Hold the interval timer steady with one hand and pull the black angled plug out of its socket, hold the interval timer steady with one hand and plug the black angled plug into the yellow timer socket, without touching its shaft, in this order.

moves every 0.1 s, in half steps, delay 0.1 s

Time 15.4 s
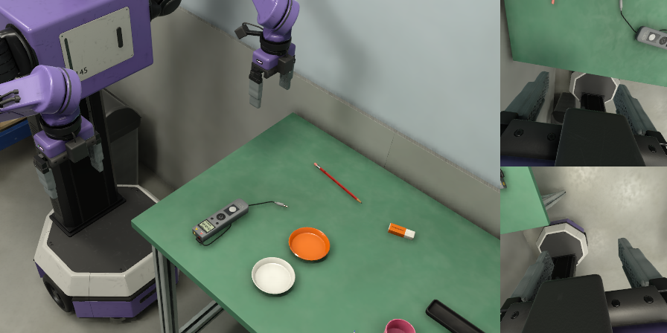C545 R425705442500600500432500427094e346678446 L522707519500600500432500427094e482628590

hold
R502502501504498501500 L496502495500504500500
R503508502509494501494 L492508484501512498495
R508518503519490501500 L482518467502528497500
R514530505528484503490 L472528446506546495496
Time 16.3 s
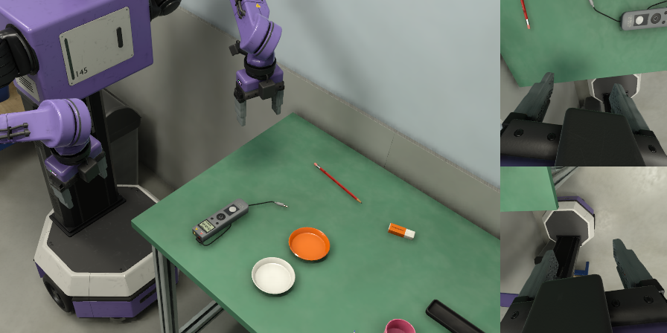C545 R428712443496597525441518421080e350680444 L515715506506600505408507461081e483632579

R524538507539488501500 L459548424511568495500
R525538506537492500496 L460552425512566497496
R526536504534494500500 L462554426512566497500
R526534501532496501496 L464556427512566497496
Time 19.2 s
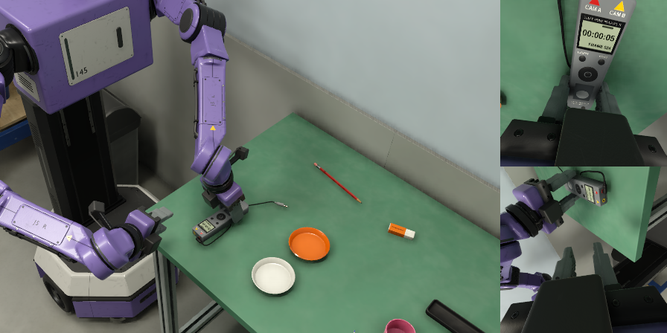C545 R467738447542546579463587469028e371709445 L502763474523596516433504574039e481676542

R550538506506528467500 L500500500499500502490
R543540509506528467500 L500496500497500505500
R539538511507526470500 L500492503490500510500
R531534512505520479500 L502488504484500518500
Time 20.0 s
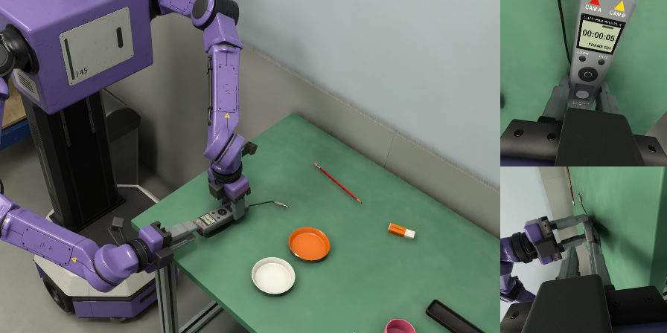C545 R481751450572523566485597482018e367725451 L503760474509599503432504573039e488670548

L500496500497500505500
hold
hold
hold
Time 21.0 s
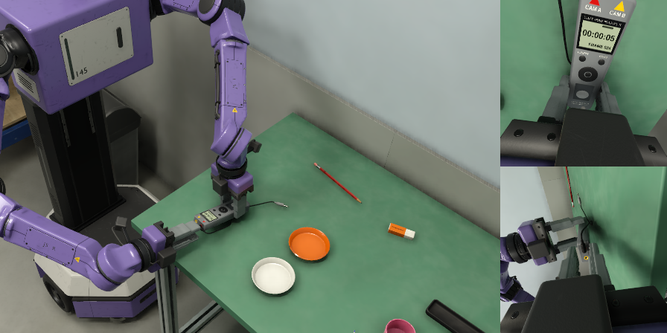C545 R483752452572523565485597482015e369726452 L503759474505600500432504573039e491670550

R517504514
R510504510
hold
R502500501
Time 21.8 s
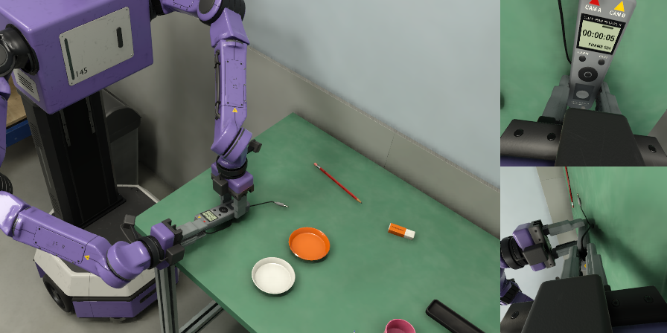C545 R486753455572523566486597482012e371727453 L503760475505600500432504573039e491670550

hold
hold
R502500501
hold
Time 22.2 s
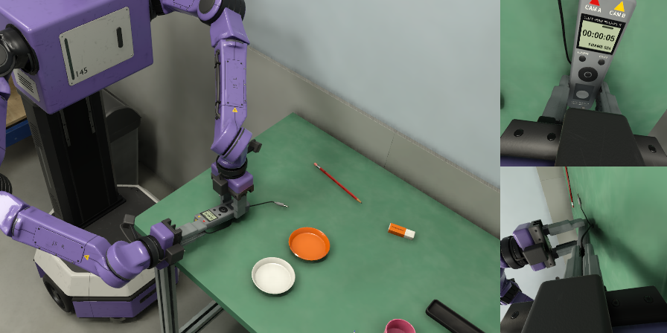C545 R486753455572523566486597482006e371726453 L503759475505600500432504573039e491669551

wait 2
R498498499
R494498495
R491496491
R488496489
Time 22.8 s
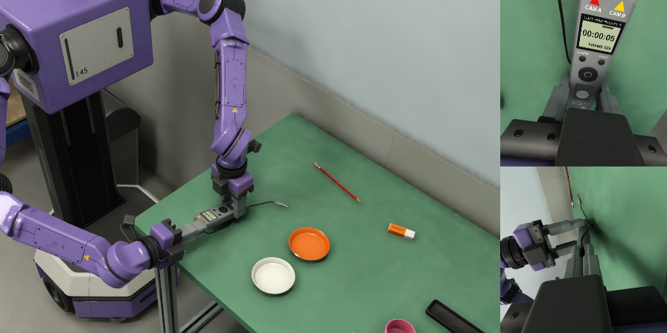C545 R486753454571523566486597482006e371726453 L503759474505600499432504573039e491670550

R485496487
R485496487
R487496488
R488496496 L503500502500500500500
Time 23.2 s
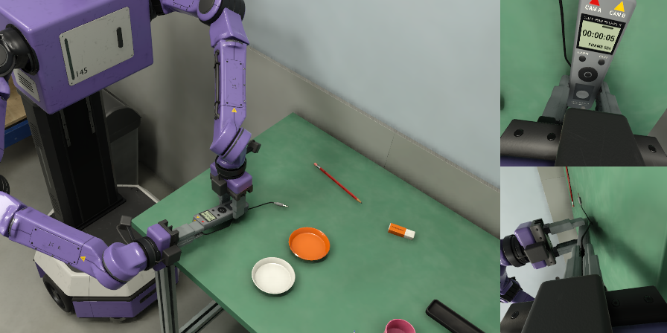C545 R484752453572523566486597482006e370726452 L502759474505600499432504573039e491670550

R488498506
R484500516 L499498502
R487502518e478496496
R490502517e481492496
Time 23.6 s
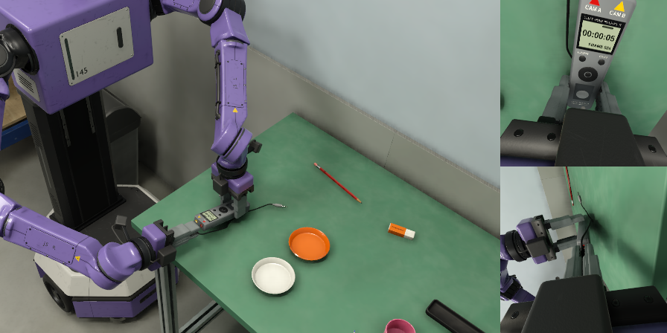C545 R482752453572523566486597482006e367726452 L503760475505600500432504573039e491670551

hold
hold
hold
R499500502
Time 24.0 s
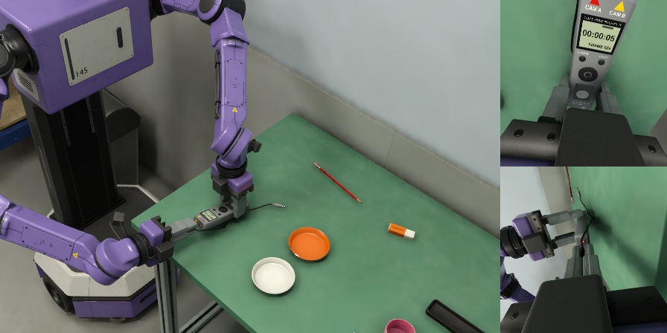C545 R480752455572523566486597482006e365725451 L503759475505600500432504573039e491669551

R499500504
R503502507
R507502507 L498498499
R510502510500502500500
R510502510 L498498496499500502500
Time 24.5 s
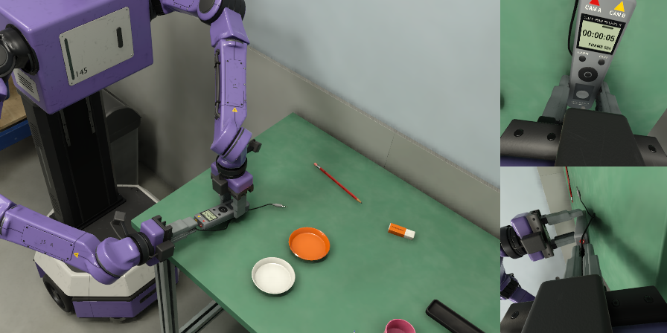C545 R481752456572523566486597482006e365725451 L503759475505600500432504573039e491669551

R511504513 L494498495
R512504514 L490496493498500503500
R514504515498502499500 L487496491495500504500
R514504515 L487494488
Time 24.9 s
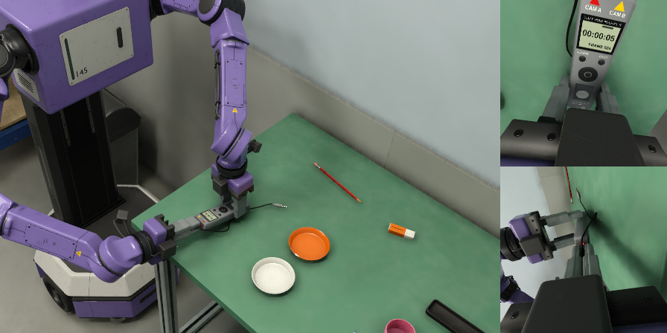C545 R482753457572523565485597482006e365725452 L503759475505600500432503573039e491670550

L487494491
hold
R506500509 L491496496498500503500
R503500507500498500500 L497498500499500502500
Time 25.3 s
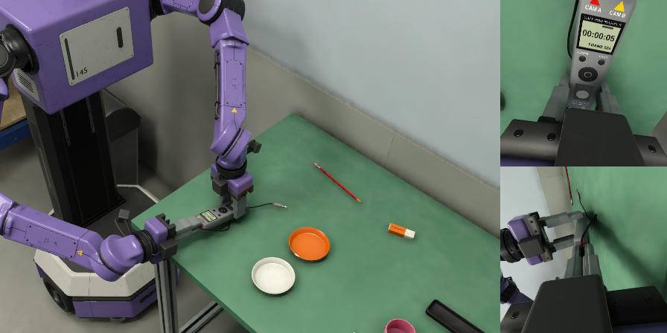C545 R483753458573523565486597482006e365726452 L503759474505600499432504574039e491670550

R500498503 L499498502
R499498502 L502498504500500500500
hold
hold
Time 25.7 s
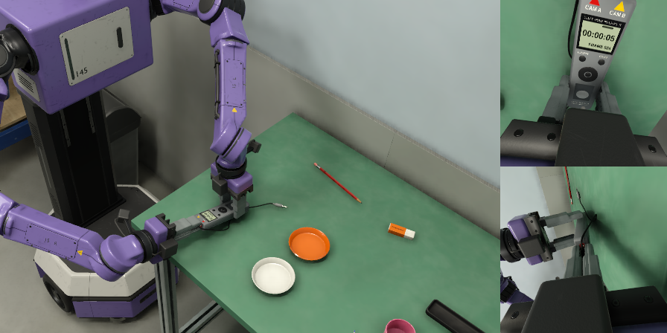C545 R483753458572523565486597482006e366725452 L503759474505600499432504573039e491669551

hold
R498500499500500500510
hold
R500500500
hold
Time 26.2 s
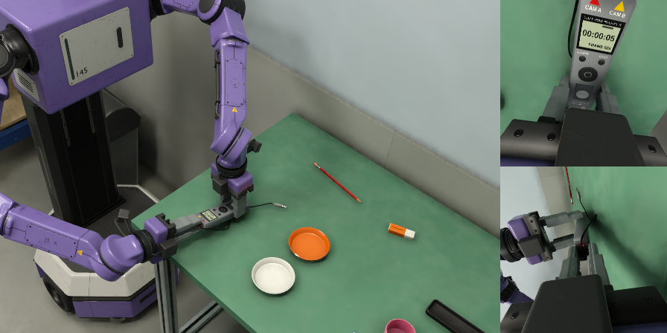C545 R483753458572523565486597482016e365726452 L503759475505600499432504574039e491669551

R498498499
R490496493
R480492483500500500505
R467486471
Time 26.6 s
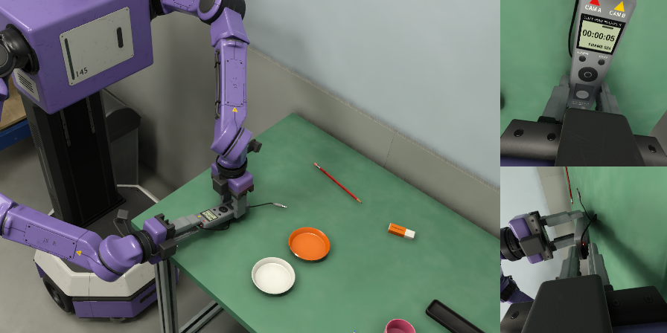C545 R482752457572523565486597482016e365725451 L503759475505600499432504574039e491669551

R455478460500500500505 L498500499504500498500
R446468452 L497502500507500493500
R446460452500500500503 L496508499512500487500
R454454457 L497512498521500478500
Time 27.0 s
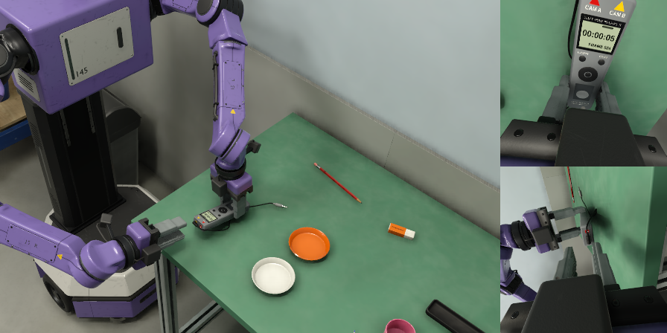C545 R473748450573523565486597482029e360722450 L503760475507600502432503574039e490670550

R465458470e477468488 L498514496522500476500
R480466480 L497512498518500478500
R490480490 L498510499510500485519
R497490498 L500504500506500492500
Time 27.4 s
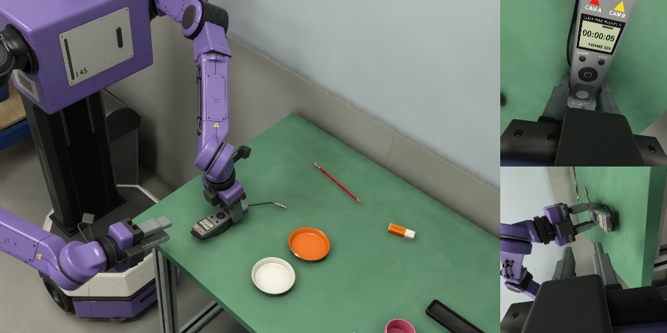C545 R467741444573523565486597482029e354717448 L502762474521597514433503574039e482675543

hold
L500500500
L497494500
L496482499
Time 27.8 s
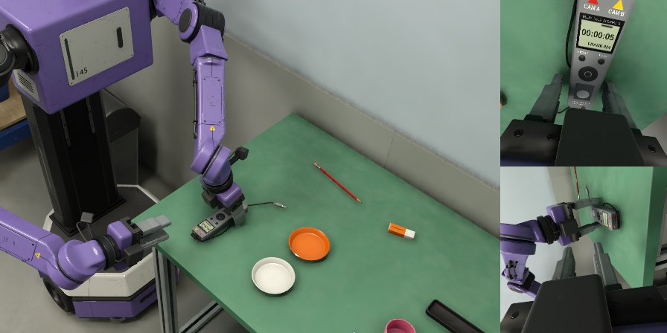C545 R467740444572523565486597482029e354716448 L502763474523596516433504574058e480676542

L495454497500500500503e504478508
L495426497
L497404498
L498392499
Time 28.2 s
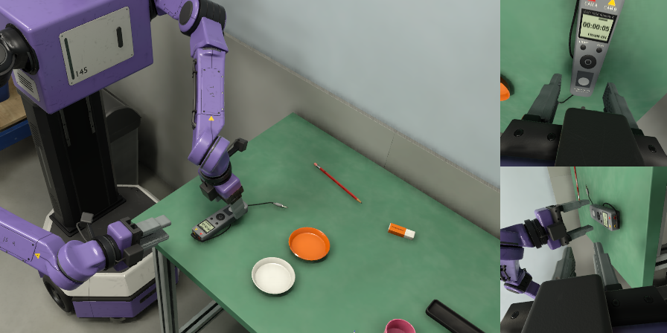C545 R467740444572523565486597482029e354716448 L501753473523596516433504574061e480672543

L498402499
L498424499
L500456500
L502480501
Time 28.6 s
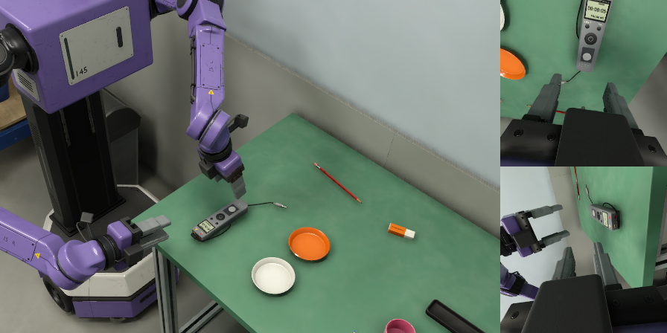C545 R467740444572523565486597482029e354716448 L501737473523596516433504574061e479664545

hold
L500498500
hold
hold
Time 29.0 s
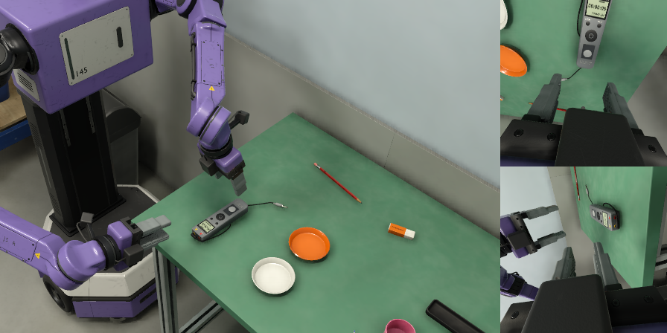C545 R467741444572523565486597482029e354716448 L501735473523596516433504574061e479663545

hold
hold
hold
hold
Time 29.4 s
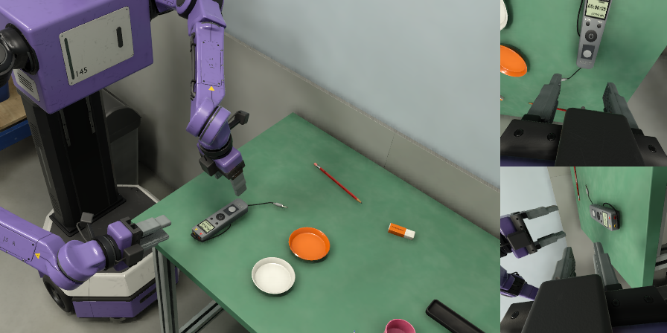C545 R467741444572523565486597482029e354716448 L501735473523596516433504574061e479663545

hold
hold
hold
hold
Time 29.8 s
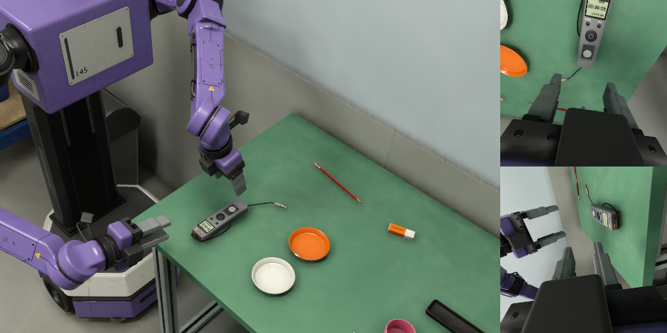C545 R467740444572523565486597482029e354716448 L501735473523596516433504574061e479663545

done
